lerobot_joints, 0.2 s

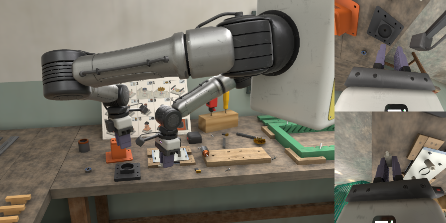R joints 68 -8 -109 69 73 -65 -1, 441 151 45, 2 5 -100, 100 -9 2, 13. L joints 78 50 -104 96 84 -66 -48, 512 281 133, -3 -8 -100, -100 10 2, 24. Torso joints 486. Base. Camera -354 673 564, 79 -53 -32, -56 -83 -2
{"right_j1.pos": 67.9, "right_j2.pos": -8.0, "right_j3.pos": -109.3, "right_j4.pos": 69.0, "right_j5.pos": 73.1, "right_j6.pos": -65.1, "right_j7.pos": -0.6, "right_grip.pos": 14, "left_j1.pos": 78.5, "left_j2.pos": 49.6, "left_j3.pos": -104.5, "left_j4.pos": 95.7, "left_j5.pos": 84.2, "left_j6.pos": -65.6, "left_j7.pos": -48.1, "left_grip.pos": 25, "t1.pos": 486.3, "forward.pos": 0.0, "left.pos": 0.0, "turn_left.pos": 0.0}

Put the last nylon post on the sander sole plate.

{"right_j1.pos": 71.8, "right_j2.pos": 3.9, "right_j3.pos": -106.4, "right_j4.pos": 86.7, "right_j5.pos": 66.3, "right_j6.pos": -56.3, "right_j7.pos": 10.8, "right_grip.pos": 0, "left_j1.pos": 78.8, "left_j2.pos": 47.3, "left_j3.pos": -100.9, "left_j4.pos": 96.5, "left_j5.pos": 95.6, "left_j6.pos": -64.2, "left_j7.pos": -54.1, "left_grip.pos": 20, "t1.pos": 485.5, "forward.pos": 0.1, "left.pos": 0.0, "turn_left.pos": 0.0}
